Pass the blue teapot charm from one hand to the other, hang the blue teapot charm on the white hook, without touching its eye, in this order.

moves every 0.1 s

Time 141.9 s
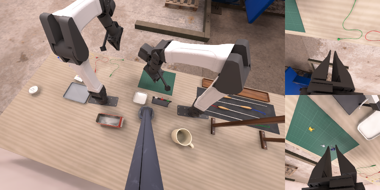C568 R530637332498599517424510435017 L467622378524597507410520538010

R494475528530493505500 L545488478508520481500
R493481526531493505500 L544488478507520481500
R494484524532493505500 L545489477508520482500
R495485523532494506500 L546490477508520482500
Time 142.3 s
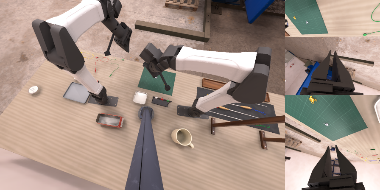C568 R527630341488583554429531437017 L484618369549587507430534562010

R495486522532494506500 L545490476508520481500
R495487520532493505500 L545490476508520481500
R495487518532493505500 L544491476508519482500
R496487516531494505500 L544491477508519482500
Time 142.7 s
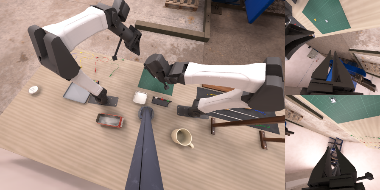C568 R524625349475553581431549447017 L500614360569572499458541581010

R497488514529495505500 L540491479507517483500
R498489512525495504500 L534492482506515486500
R499491509520496502500 L527494486505512489500
R500492506514497502500 L520496490504509492500
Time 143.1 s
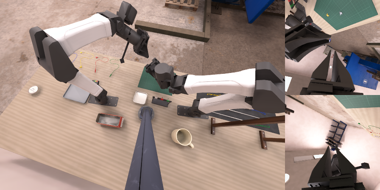C568 R523622353468525591431559459017 L513612354580559490481540590010

R500495504509499501500 L512498494
L505499497501502498500
hold
R500500500500500500500
R500500500
hold
L501500499
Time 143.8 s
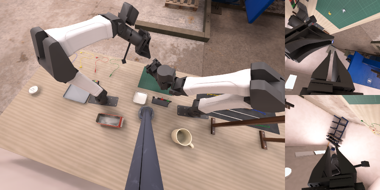C568 R523621354467520592430561462017 L514611353581558488485539591010

L504505496496501503500
L507509493493502506500
L508511492493502506500
L507510493494502505500
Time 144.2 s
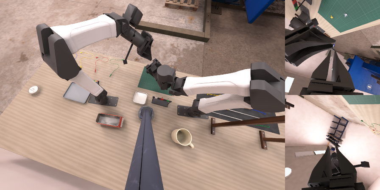C568 R523621354467520592430561462017 L517614351577561483485544588010

L505508496
L504506498
hold
hold
